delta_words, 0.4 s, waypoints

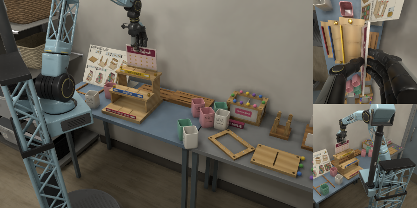R -137 646 1764, 6 99 10, 47 -12 87, 2, tips 0 -13 176, 30 12 178, 0 12 178, -30 11 179. Base. Camera 1020, -2 52 85, 100 3 0

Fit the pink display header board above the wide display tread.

R down 1 open 20t500488499i500510499m500511500r500511499 B500500500
